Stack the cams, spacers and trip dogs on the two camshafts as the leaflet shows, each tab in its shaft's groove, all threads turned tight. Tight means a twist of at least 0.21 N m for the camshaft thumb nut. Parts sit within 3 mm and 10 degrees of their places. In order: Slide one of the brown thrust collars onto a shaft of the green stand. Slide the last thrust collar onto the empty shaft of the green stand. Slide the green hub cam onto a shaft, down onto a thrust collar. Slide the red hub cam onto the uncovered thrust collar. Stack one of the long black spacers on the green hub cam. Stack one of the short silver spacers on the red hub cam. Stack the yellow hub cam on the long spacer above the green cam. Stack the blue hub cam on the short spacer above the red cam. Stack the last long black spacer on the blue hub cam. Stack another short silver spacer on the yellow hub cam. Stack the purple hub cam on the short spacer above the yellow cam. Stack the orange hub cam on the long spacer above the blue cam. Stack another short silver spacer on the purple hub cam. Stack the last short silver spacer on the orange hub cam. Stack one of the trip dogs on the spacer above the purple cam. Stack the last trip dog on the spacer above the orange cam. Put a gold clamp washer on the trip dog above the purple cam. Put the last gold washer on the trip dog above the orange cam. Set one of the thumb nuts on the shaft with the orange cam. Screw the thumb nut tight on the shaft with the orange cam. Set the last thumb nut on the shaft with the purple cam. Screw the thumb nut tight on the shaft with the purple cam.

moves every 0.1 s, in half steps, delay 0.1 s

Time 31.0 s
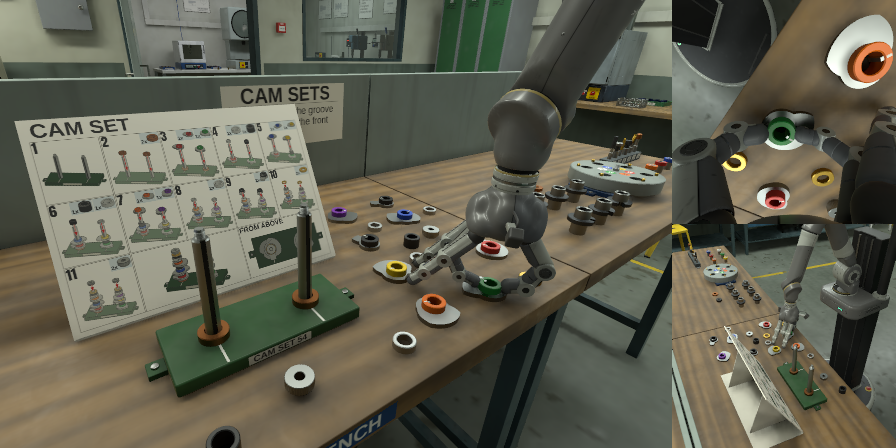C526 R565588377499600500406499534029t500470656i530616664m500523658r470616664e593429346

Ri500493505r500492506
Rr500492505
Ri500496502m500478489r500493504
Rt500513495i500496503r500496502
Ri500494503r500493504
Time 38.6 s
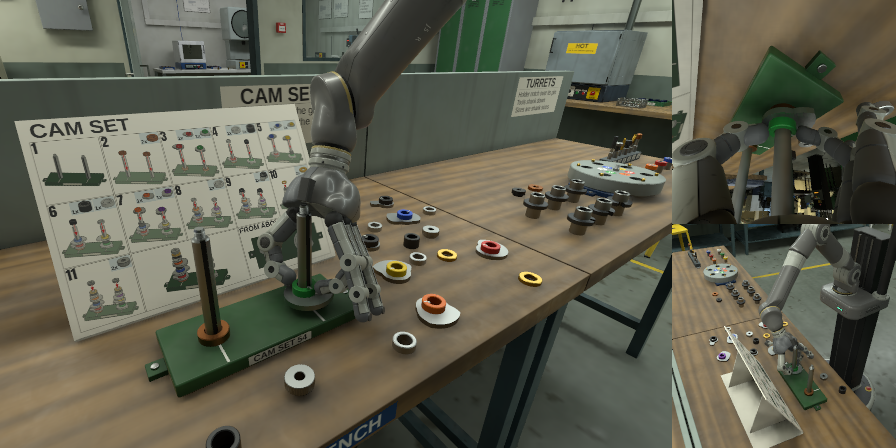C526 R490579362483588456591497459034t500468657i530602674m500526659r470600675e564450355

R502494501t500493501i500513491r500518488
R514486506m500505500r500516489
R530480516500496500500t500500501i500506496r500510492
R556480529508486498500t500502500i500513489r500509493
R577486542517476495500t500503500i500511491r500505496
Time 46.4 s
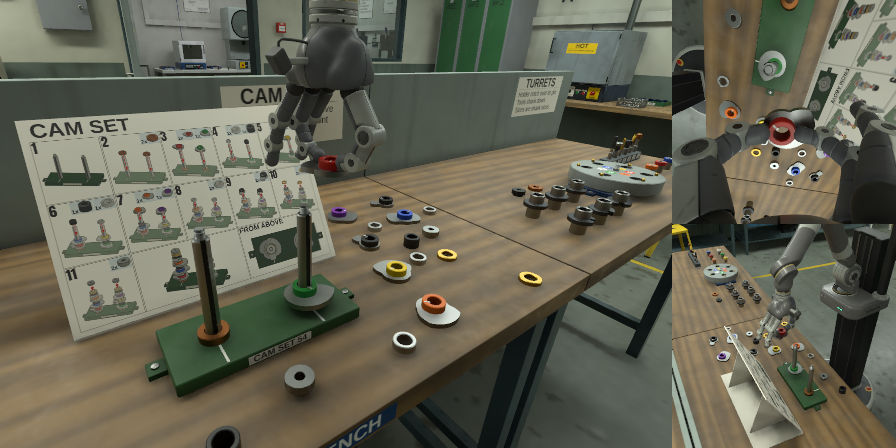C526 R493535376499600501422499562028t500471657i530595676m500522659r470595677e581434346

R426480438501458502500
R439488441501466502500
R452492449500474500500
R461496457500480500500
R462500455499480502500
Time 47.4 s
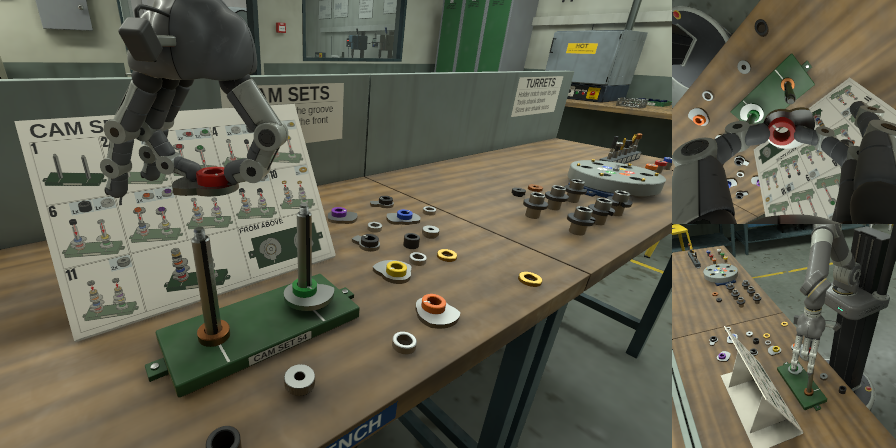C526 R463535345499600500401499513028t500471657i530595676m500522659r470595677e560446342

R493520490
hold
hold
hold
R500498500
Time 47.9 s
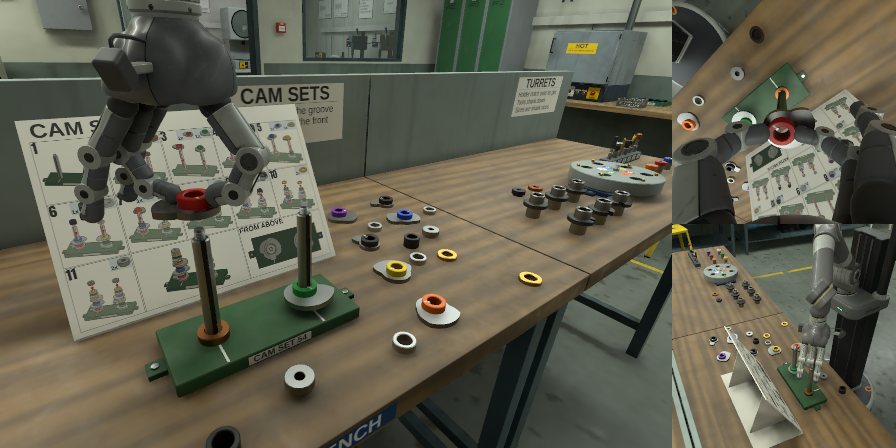C526 R462538343498600500401498512028t500471657i530595676m500522659r470595677e559447342

R500506500498500501500
R500518500495504504500
R501524502495504506500e506506519
R502522501497502503500e503506516
R502518499
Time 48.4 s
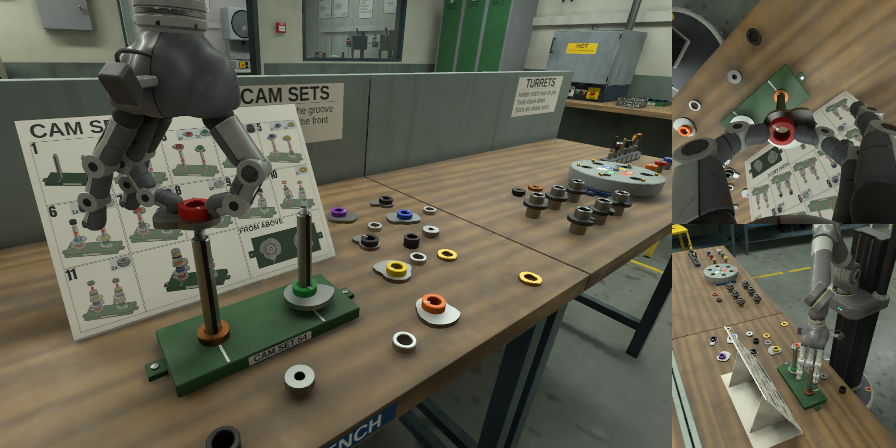C526 R461542343496600498401497514028t500471657i530595676m500522659r470595677e559448345

R501514498
R500514500
R501514502
R500514500
R502516499
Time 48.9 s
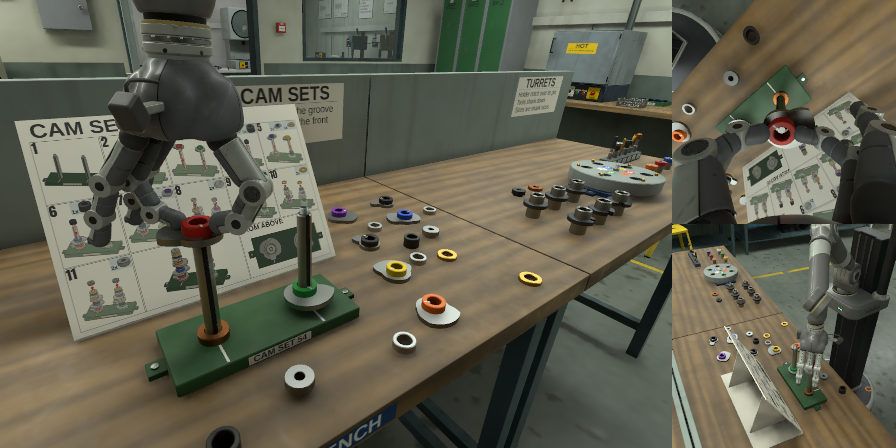C526 R461547343496600497401497514028t500471657i530595676m500522659r470595677e558449346

R500520500504500499500
R500526500510500499500
R499528498518500497500
R500528500522500496500
R500532500528500496500
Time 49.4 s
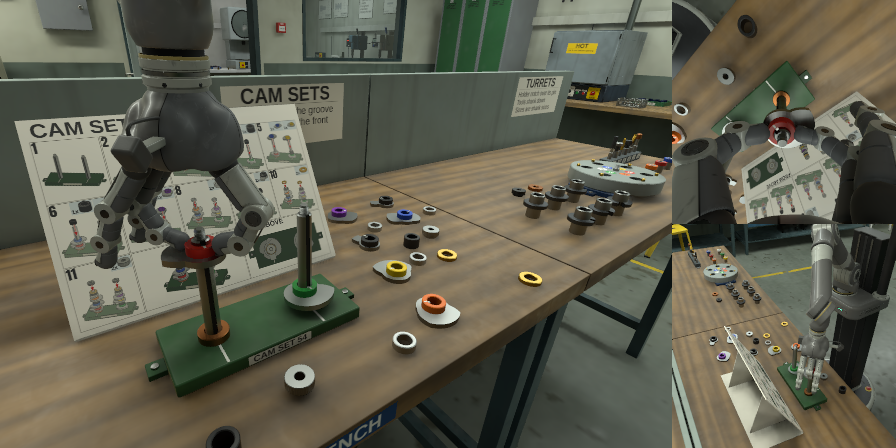C526 R461554343498600507401497514028t500471657i530595676m500522660r470595677e554450341

R500538500534500496500
R500544500536500494500
R500546500534500494500
R500546500532500497500
R502544499529500498500
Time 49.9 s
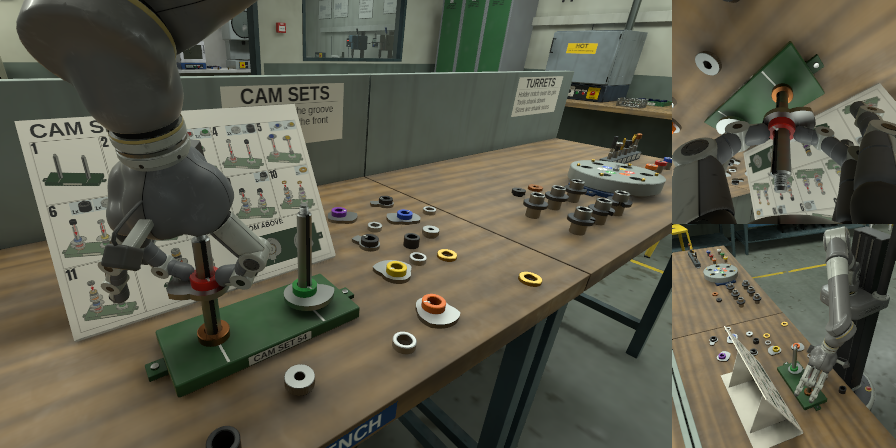C526 R461566344503593536401498513027t500471657i530595676m500521659r470595677e545455328

R499542498520498498500
R502546499
R502540499
R502528499
R502516499
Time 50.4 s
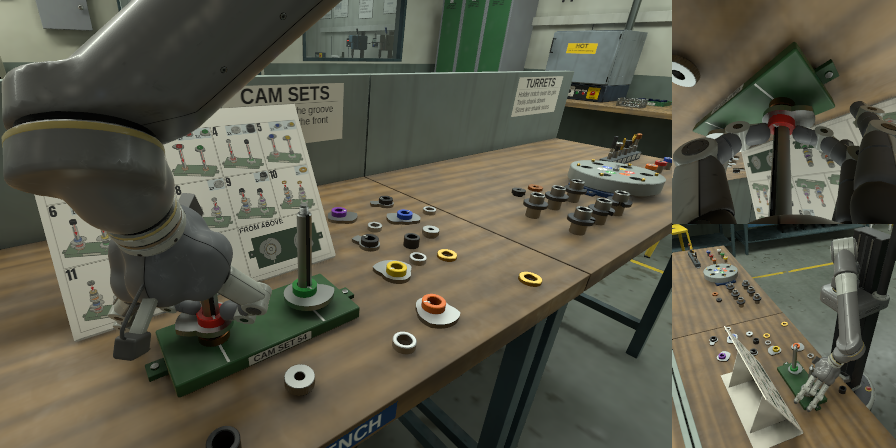C526 R461577344504588547401498512026t500471657i530595676m500521659r470595677e540461324

hold
R500508500
hold
hold
R500510500t500507498m500488495
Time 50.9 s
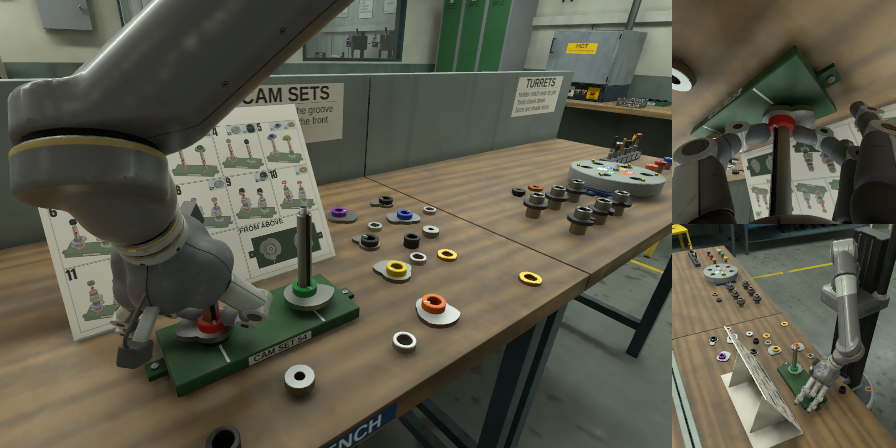C526 R461578344504588547401498512027t500471657i530595676m500521660r470595677e540461324

Rt500499500m500499500
Rt500498500m500501500
R502508499t500497500m500503500
R502504499t500496500m500505500
Rt500492502i500509496m500510500r500509496
R500496500t500492502i500519490m500510500r500517491
R500492500t500495502i500520488m500506500r500517490
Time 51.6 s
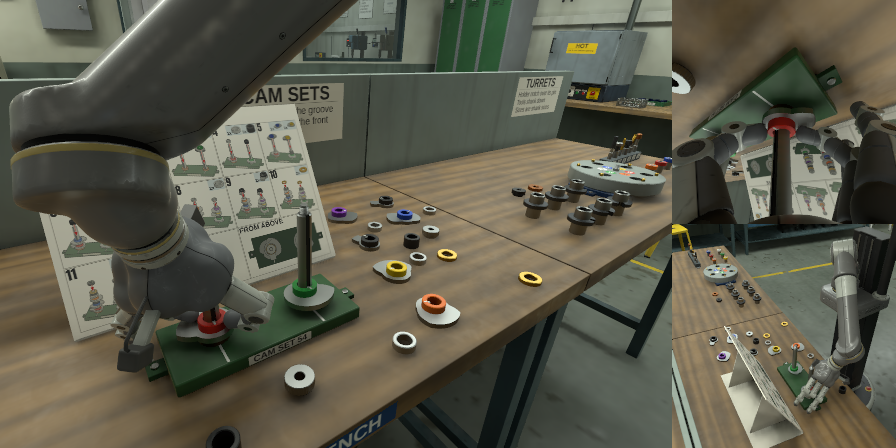C526 R461579344503588547401497512040t500465657i530600674m500529660r470600675e540461324

R500478500i500516489r500514491
R502458501498502501500t500503500i500512491r500512491e515480508
R502430501490502501500i500508493r500510492e530466518
R501408502482500501500i500505496e543456527
R503402503471500502500i500502498r500505496
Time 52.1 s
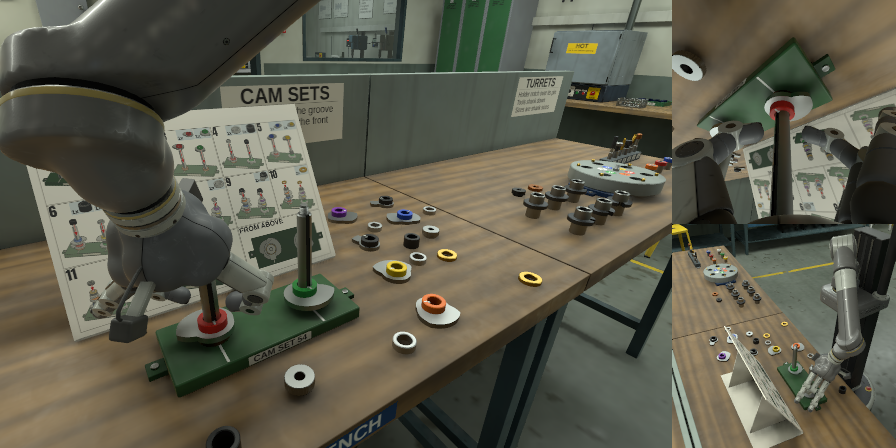C526 R462567344503590543401497513045t500464658i530622659m500532660r470620661e546454327

R509406508463502502500i500504496r500504496
R521416521459502503500i500503497
R532424532459504503500i500503497
R549440546464518504500i500504496
R561456559472538504500
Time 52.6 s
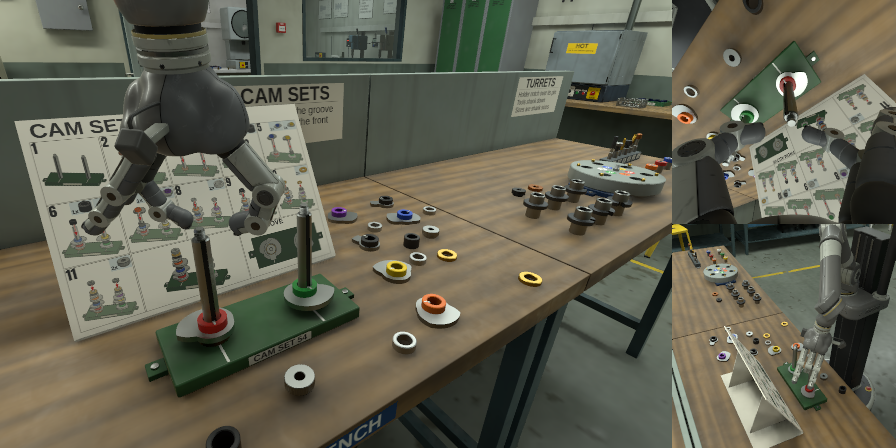C526 R467543349500599510401499516044t500465658i530622659m500532660r470624657e563443341

R569476565484558503500
R573490566494572502500
R568498563498578501500
R563500559498580499500
R560506557499580498500
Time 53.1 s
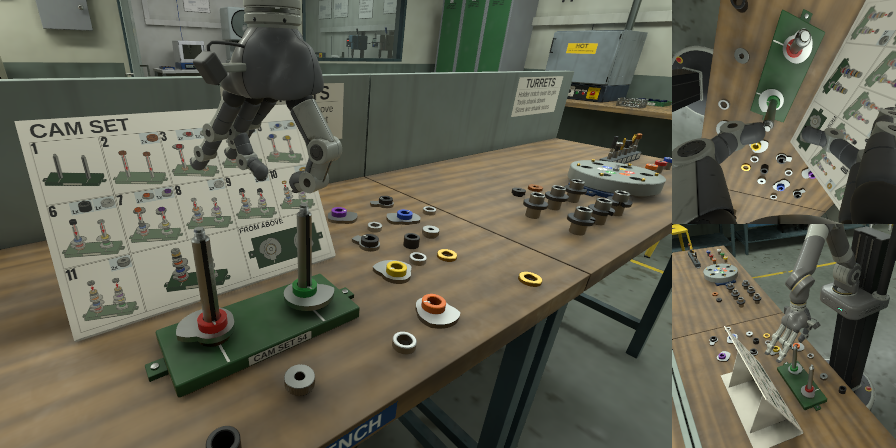C526 R486539366499600500430499571044t500465658i530622659m500532660r470624657e577435343

R557510552500582500500
R556512548500582500500e525488499
R554516549501582498500e520492503
R551522548501582498500
R548524544500582500500
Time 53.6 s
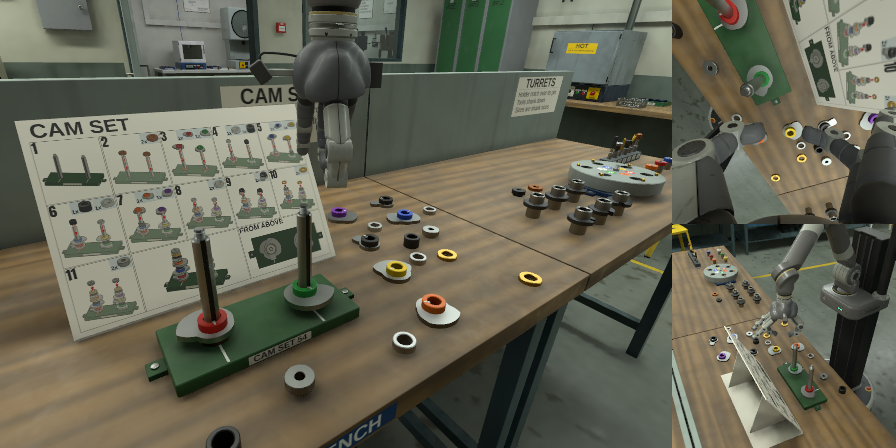C526 R501542380500600500502500600044t500465658i530622659m500532660r470624657e583432342

R548526542500582500500
R548530542502582499500
R545536541502584499500
R545538541502584499500
R545540541502582499500
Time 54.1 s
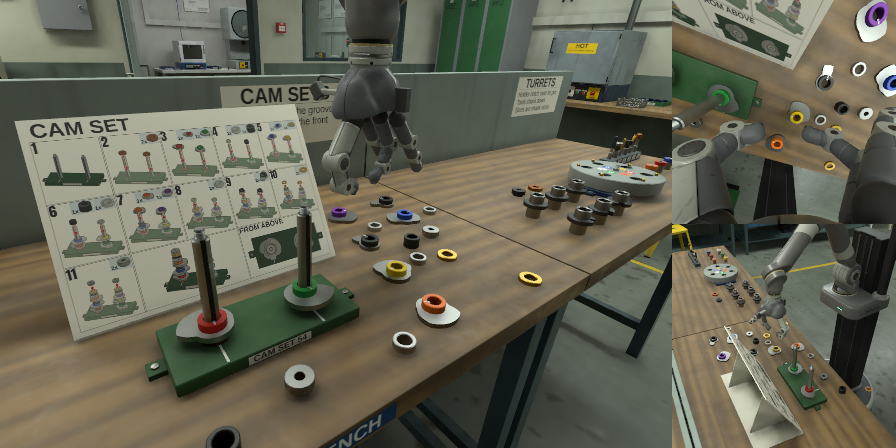C526 R514551392501600500574499567044t500465658i530622659m500532660r470624657e583432343

R545542541500582500500
R546542543500582500500
R548544544500580500500
R551548546502578499500
R554552549501578498500
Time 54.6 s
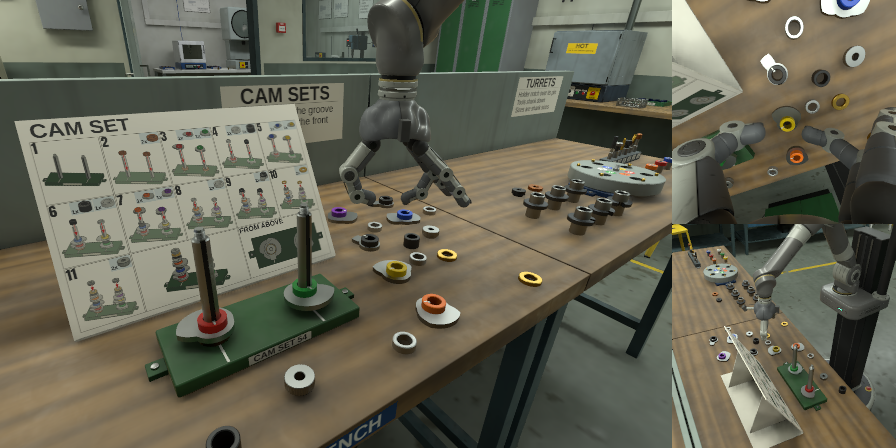C526 R527563404501600499600499495044t500465658i530622659m500532660r470624657e580435347

R554556551499572498500e489522534
R554558549500562500500
R542550538502538499500
R525540522502516499500
R509522508
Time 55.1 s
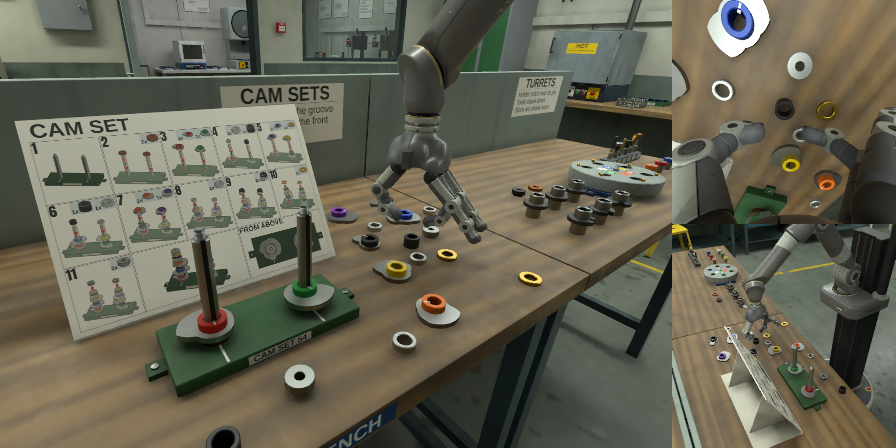C526 R541579417501600499583498444044t500465658i530622659m500532660r470624657e577442356

R502506501500502500500
hold
R500500500
R500502500
R500514500
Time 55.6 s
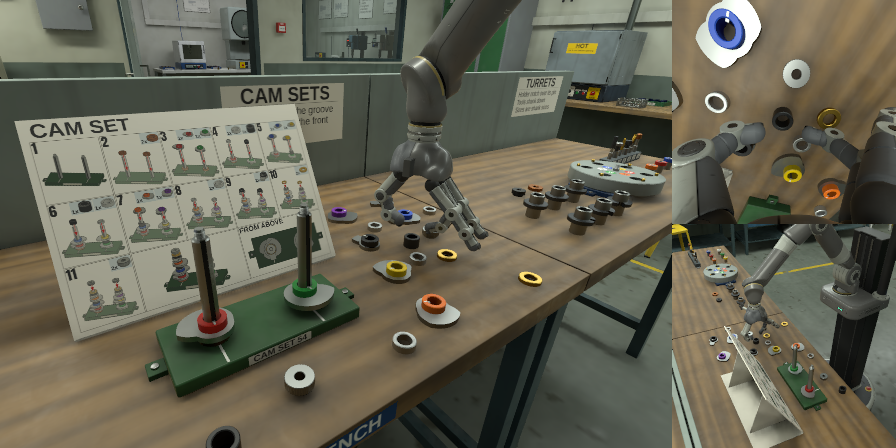C526 R541580417501600499582498443044t500465658i530622659m500532660r470624657e576442356

R500528500
R500536500
R500534500
R500522500
R500512500
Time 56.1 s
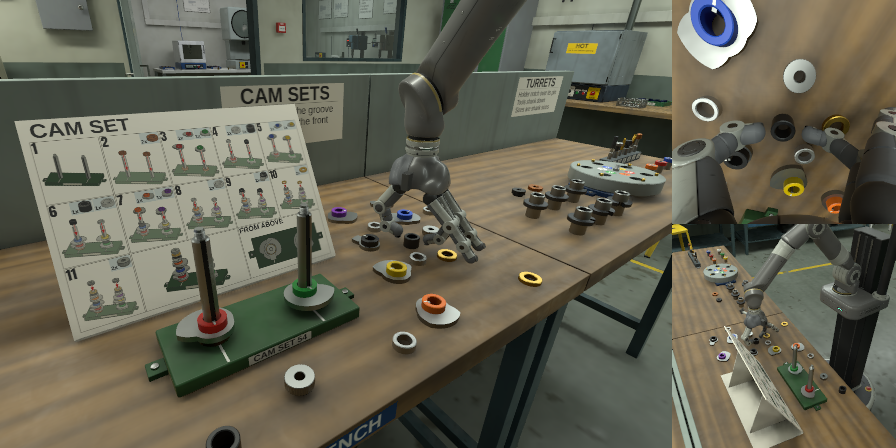C526 R541587417502600499582498443044t500465658i530622659m500532660r470624657e574446360

hold
hold
hold
Rt500503500i500503498m500496501
hold
Rt500505499m500495500
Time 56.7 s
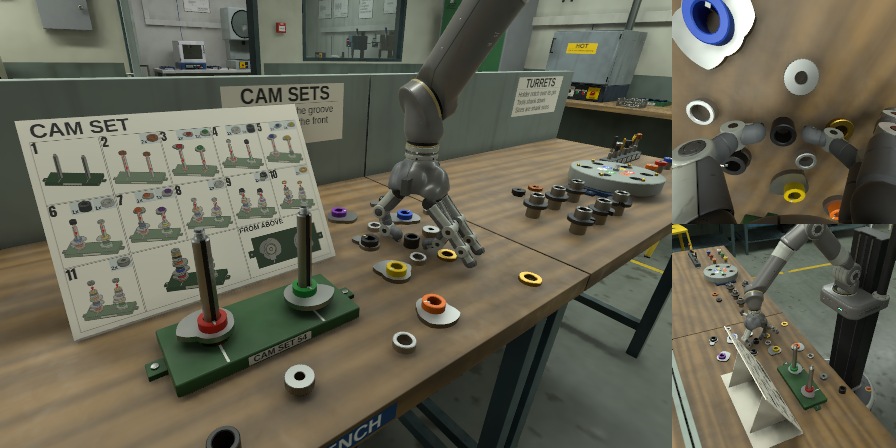C526 R541588417501600499582498443040t500466658i530623658m500530660r470624657e573446360

Rt500506500m500495500
Rm500495500
Rt500504500m500495500
Rt500503500m500495500
Rt500499499m500499499
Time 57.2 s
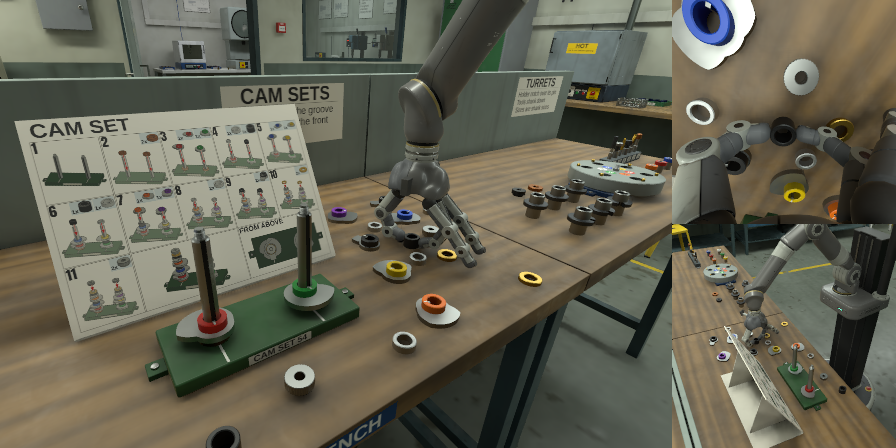C526 R541588417501600499582498443029t500472659i530625657m500524661r470624657e573446360

Rt500501498i500497503m500496497r500497503
Rt500503497i500493506m500493496r500493506
Rt500504498i500493506m500492497r500493506
Rt500505498i500492506m500492497r500492506
Ri500492506r500492506
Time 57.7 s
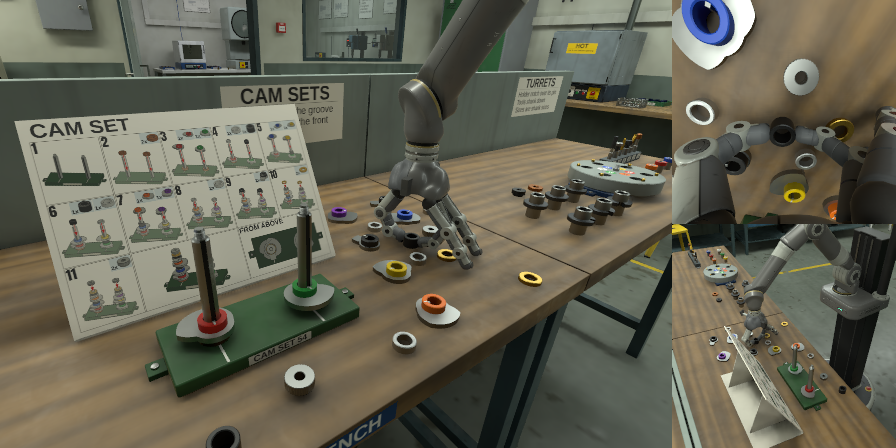C526 R541588417501600499582498443027t500472657i530617663m500522659r470617663e573446360

Rt500506498i500492506r500492506
Ri500492505m500492497r500492505
R499492498i500492505r500492505
R494478495i500492505r500492505
R485460484501496502500i500492505r500492505
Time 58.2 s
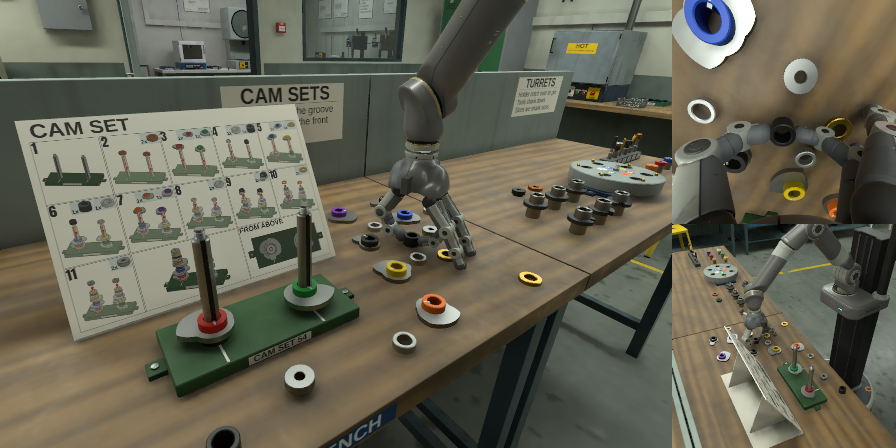C526 R541586417502600499582498443026t500473657i530605671m500522659r470605671e574445359

R469442465500492500500i500493504r500493504
R454430449500488500500
R443428440500484500500
R437428433500478500500
R436430431500476500500e514474454
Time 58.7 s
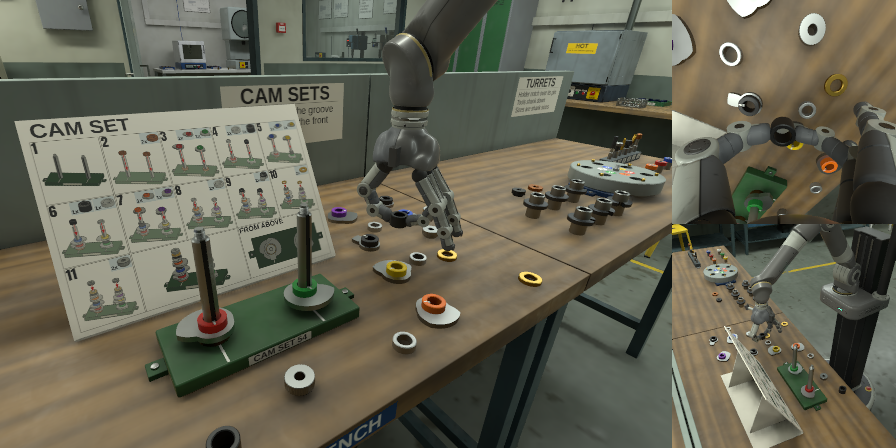C526 R528568402501600499589499455026t500473657i530599675m500522659r470599675e577436345

R436432431500476500500i500498500r500498500e514478461
R437432433499474498500
R437432433499472498500i500498501r500498501
R437434433498474501500i500498501r500498501
R437434433498476501500
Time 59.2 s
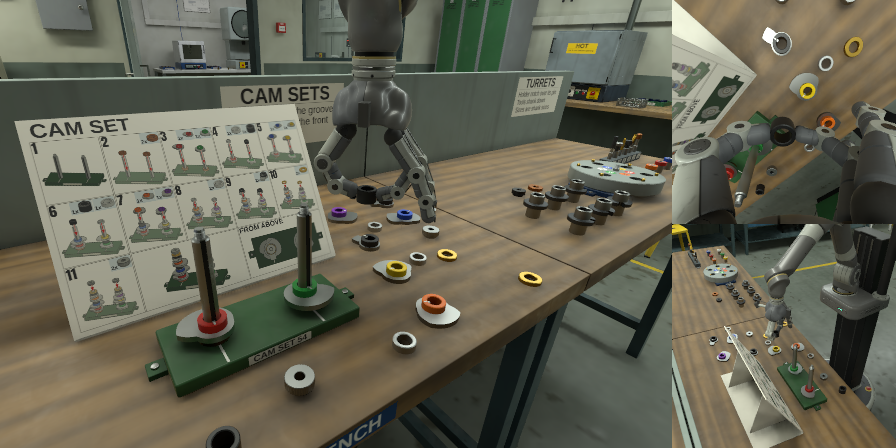C526 R510549383501600500598499478026t500473657i530596676m500522659r470596676e579431334

R436434431498476501500
R437436433500478500500
R440440436500484500500
R449454446498488501500
R462476461
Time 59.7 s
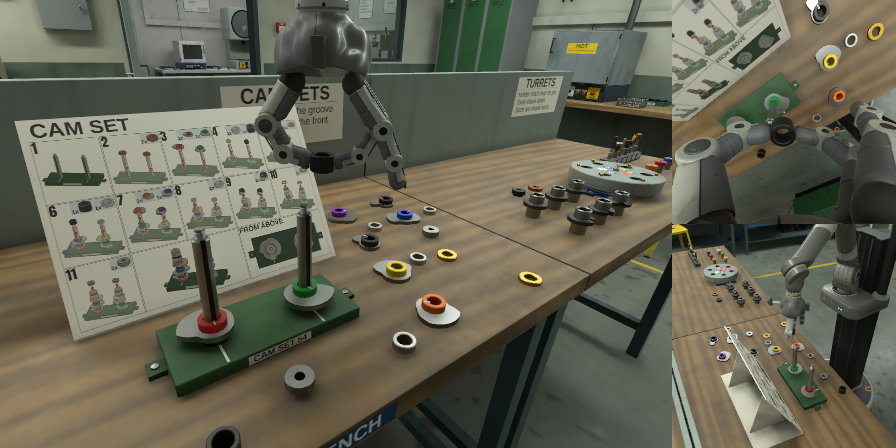C526 R494532366501600500600499496026t500473657i530595676m500522659r470595676e578430328

R477492478500498500500
R491498492
hold
hold
hold
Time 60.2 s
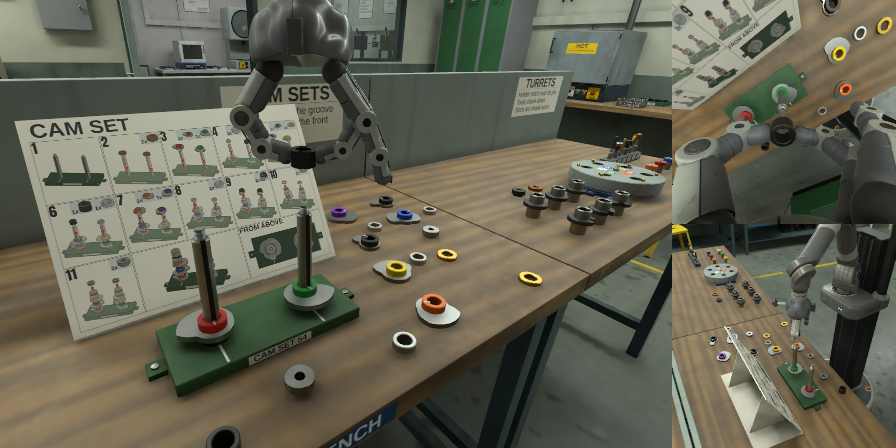C526 R491531363502600500600498497026t500473657i530595676m500522659r470595676e576431327

R502522499
R502546499501500502500
R500552500
R500546500
R500534500
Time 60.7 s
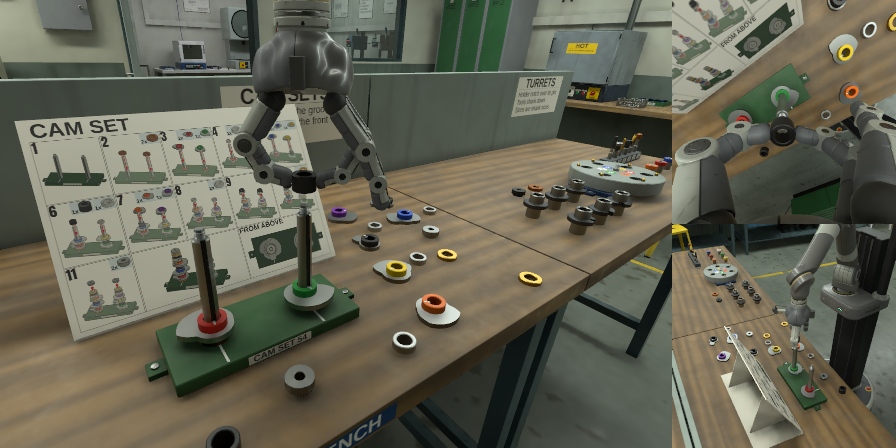C526 R491542362501600500600499497026t500473657i530595676m500522659r470595676e574432328

R502524499
R500518500
R500514500
R501514502
R502514501
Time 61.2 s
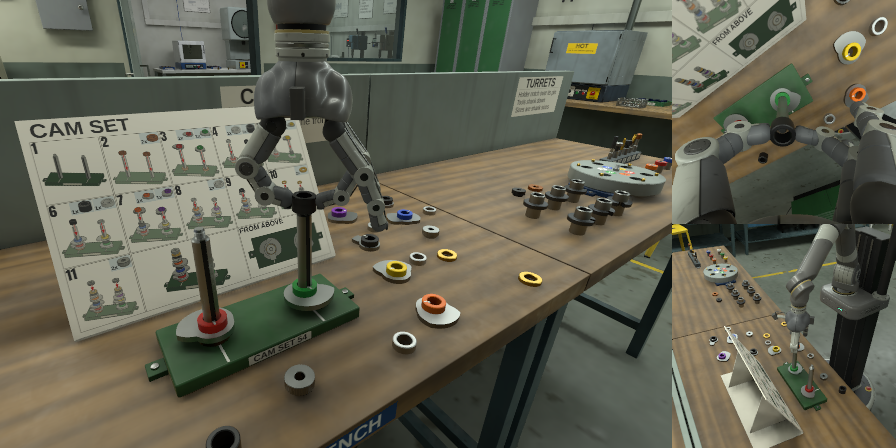C526 R491548363501600500600499497026t500473657i530595676m500522659r470595676e572433329

R502516499
R500520500
R500524500492500500500
R500530500481500499500
R500538500473500500500e483524551
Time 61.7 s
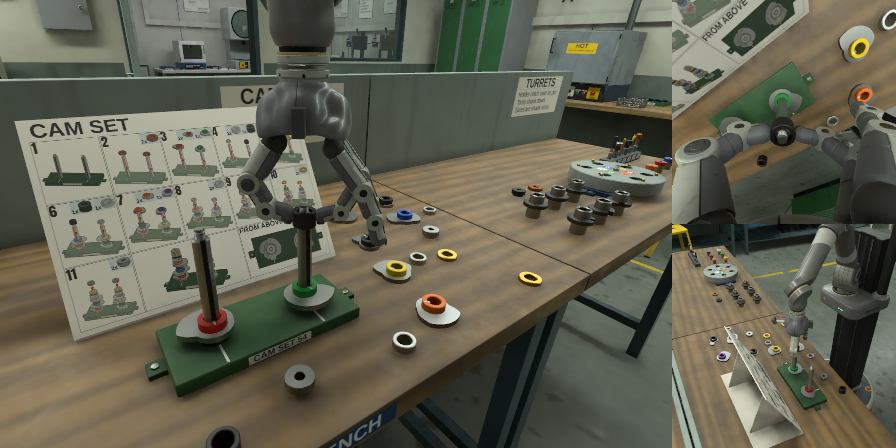C526 R491554362501600494600499497026t500473657i530595676m500522659r470595676e569436332

R502542499468500499500
R502542499466500499500
R501544498465500502500
R502546499465500502500
R500544500467498501500
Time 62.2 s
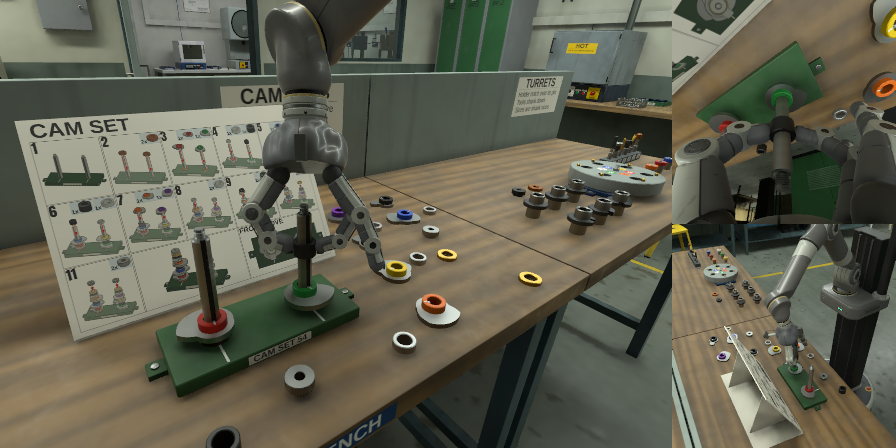C526 R491567362502592461600497498026t500473657i530595676m500522659r470595676e563447349

R501540498477500500500
R501536498488500501500
R501526498494500502500
R501518498
R502510499
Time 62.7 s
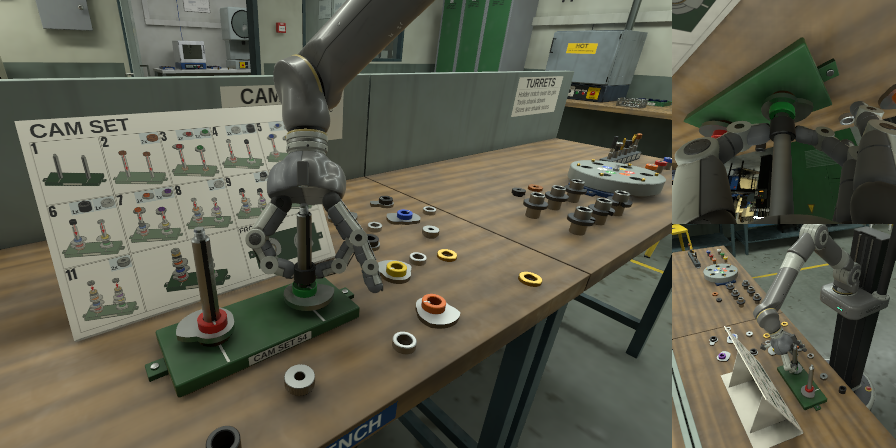C526 R491574361502588453600497498026t500473657i530595676m500522659r470595676e560454356

R502504499
hold
hold
R501502498t500504499m500494498
Rt500501500m500498500
Rt500499500m500501500
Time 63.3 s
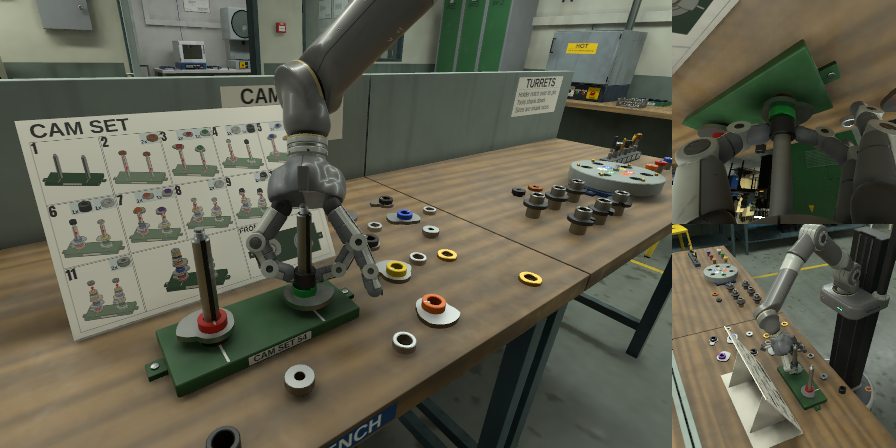C526 R491575361501588453600497498026t500472658i530595676m500522659r470595676e560454356

R500498500t500498500m500502500
R500496500t500497500m500503500
R500494500t500496500m500504499
R502478499t500493500i500514492m500508500r500515492
R505460494504500499500t500496500i500520489r500520489
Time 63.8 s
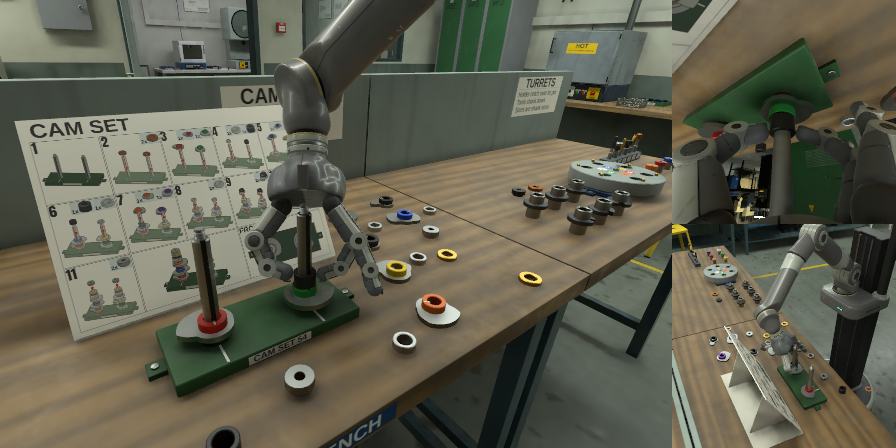C526 R491573361501588453600497498036t500467658i530598675m500527659r470598675e560453356

R514448475513500500500i500520488m500505501r500522486
R520446455521500500500i500515489r500515489
R523462450525500499500i500510492r500510492
R521484452525500499500i500507494m500501500r500506495
R525498455525500499500
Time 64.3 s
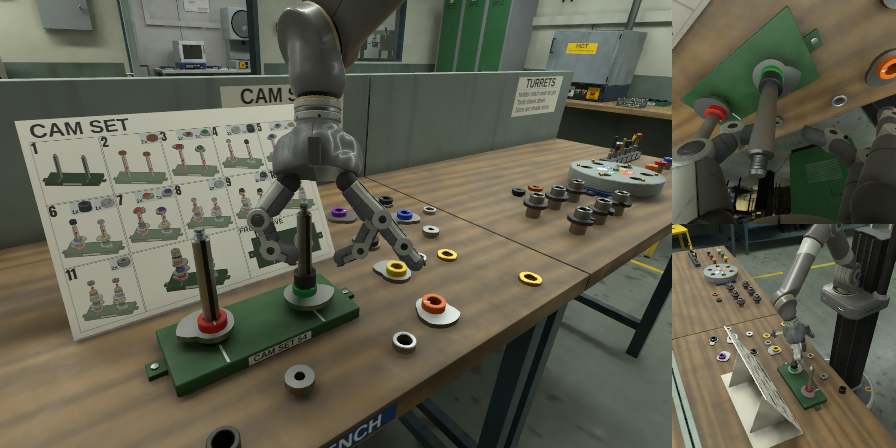C526 R497562350501596472600498497044t500465658i530623658m500532660r470623658e569438340

R533504457527500499500i500502498
R553514460531500499500r500501499
R566524468534500501500
R564526485527500499500
R558528500516500497500
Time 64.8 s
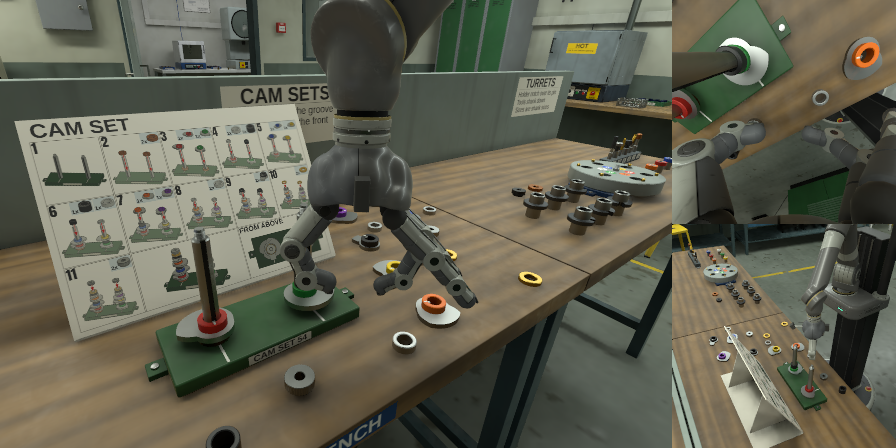C526 R510567342501600496600499497044t500465658i530624657m500532660r470624657e578429324

R560536512508500498500
R564540513
R553540512e503502516
R533538507
R514524504
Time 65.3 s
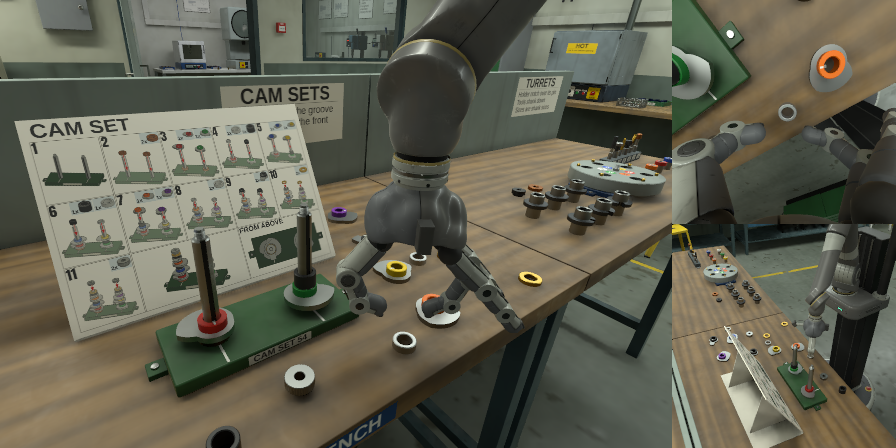C526 R525578345501600499600499497044t500465658i530624657m500532660r470624657e579429326

hold
R502500499
hold
R500502500
R500514500
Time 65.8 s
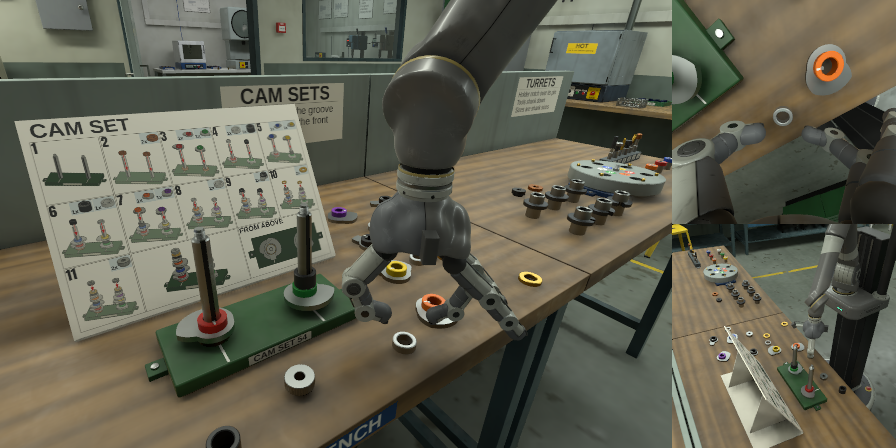C526 R525579345502600500600498497044t500465658i530624657m500532660r470624657e578429326

R500528500
R500536500
R500532500
R500522500
R500512500
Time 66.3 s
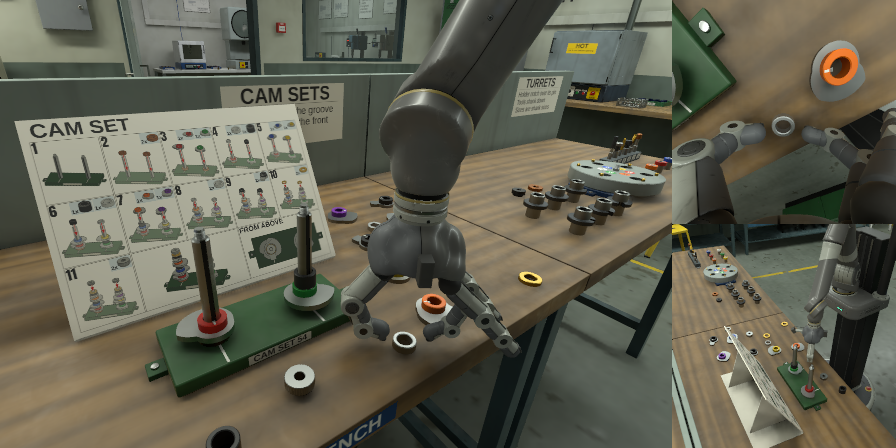C526 R525587345502600499600498497044t500465658i530624657m500532660r470624657e572433328

hold
R500500500
R500500500
hold
Rt500506500m500496500
Rm500495500
Rt500506500m500495500
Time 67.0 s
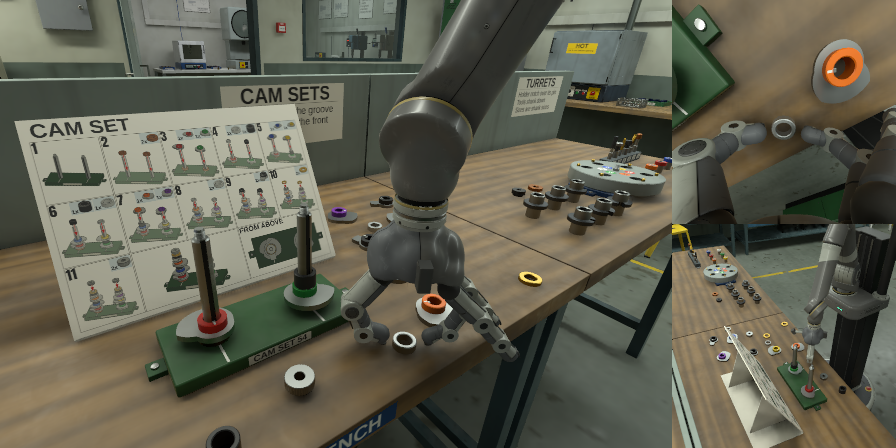C526 R525587345502600500600498497038t500469658i530624657m500530660r470624657e572433328

Rt500504500m500495500
Rm500495500
Rt500502500m500495500
Rt500503500m500495500
Rt500503500m500495500
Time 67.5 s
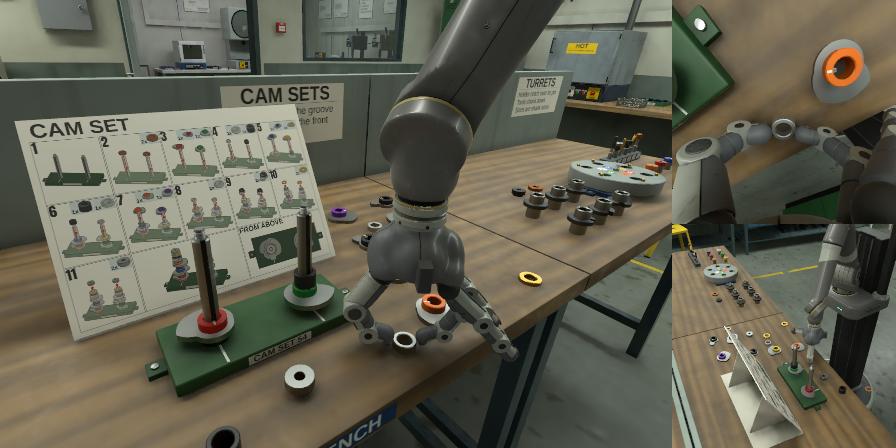C526 R525587345502600500600498497026t500473658i530624657m500522660r470624657e572433328

Rt500504500m500495500
Rt500499500m500499500
Rt500501499i500498502m500496498r500498502
Rt500503497i500493506m500493496r500493506
Ri500493506
Rt500505498i500492506m500492497r500492506
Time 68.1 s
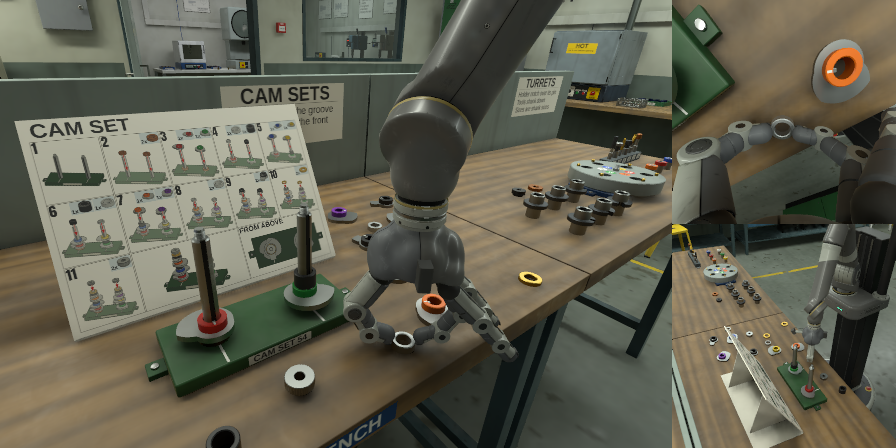C526 R525587345502600500600498497024t500473658i530620661m500520660r470620661e572433328

Ri500492506r500492506
Ri500492506r500492506
Ri500492505r500492505
R500498500i500492505r500492505
R500482500i500492505r500492505
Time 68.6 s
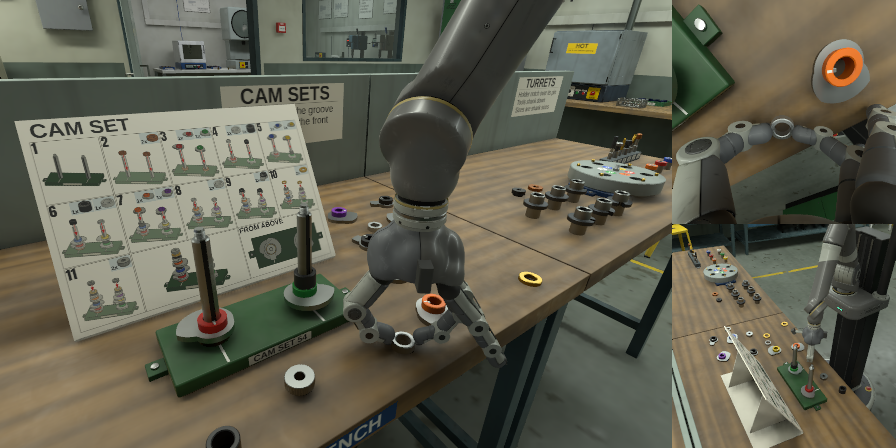C526 R525587345502600500600498497023t500473658i530608669m500520660r470608670e572433328

R496462499i500492505r500492505
R479438500i500493504r500494503
R458420500500502500500
R435414498
R418416497500504500500i500498501r500497501
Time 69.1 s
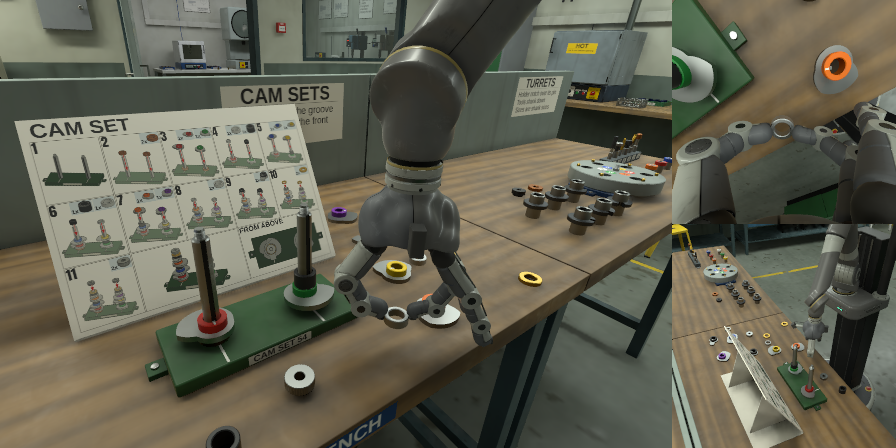C526 R518572345501600500600499496023t500473658i530599675m500520660r470599675e580428323

R408420498500506500500
R403424497499506498500r500496501
R401426497500506500500
R399428498500506500500
R401426497500504500500e457524508
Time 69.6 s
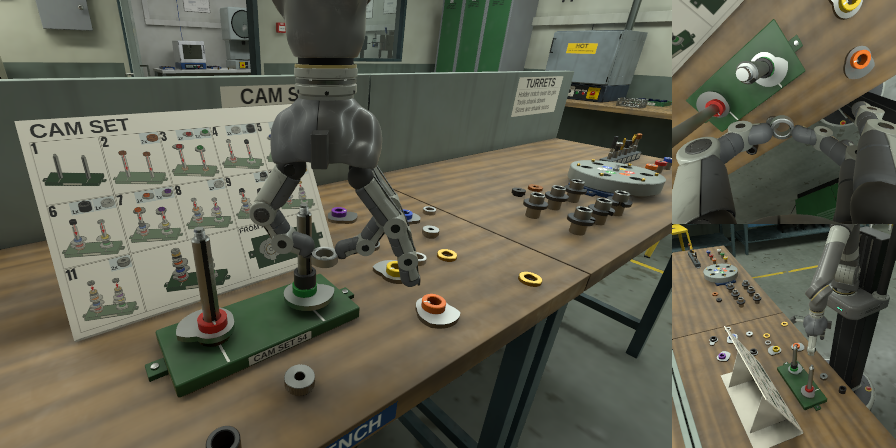C526 R493550344502600500600498491023t500473658i530597676m500520660r470594676e573432322

R402428499500504500500
R406434500501506502500
R412442497
R430462497
R452484499
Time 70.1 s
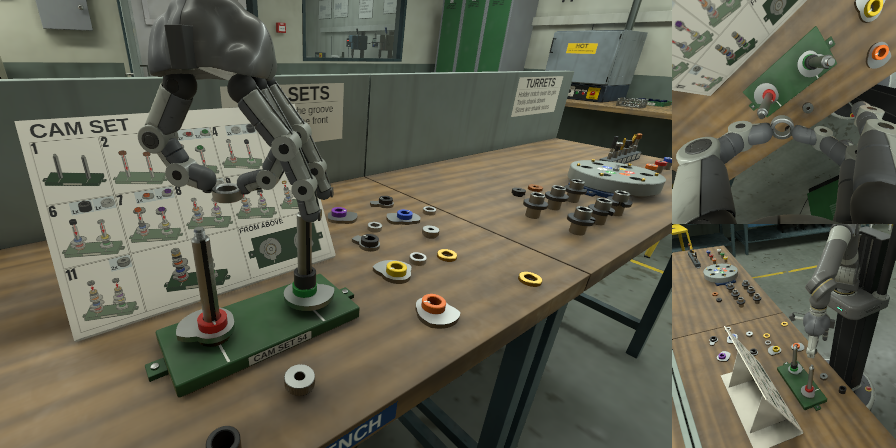C526 R467531343502600500599498487023t500473658i530597676m500520660r470594676e559440323

R475496501
hold
hold
hold
R500524500
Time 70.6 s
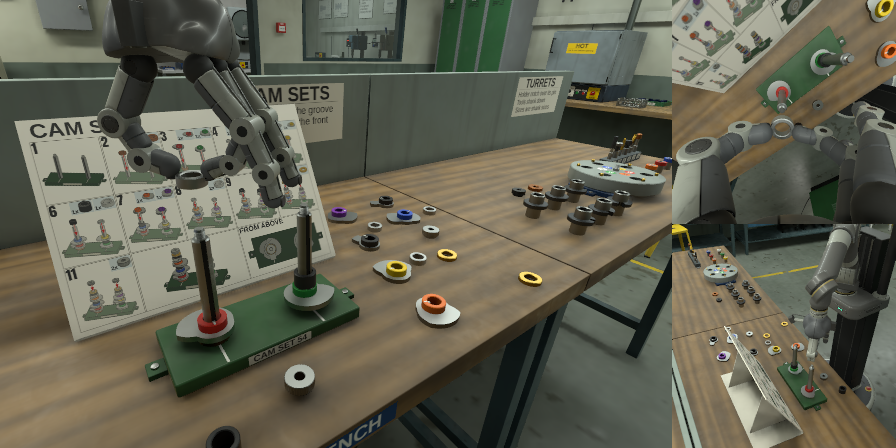C526 R463530343501600500599499487023t500473658i530597676m500520660r470594676e557442323

R500546500498502501500
R500552500
R500546500
R500534500
R500524500
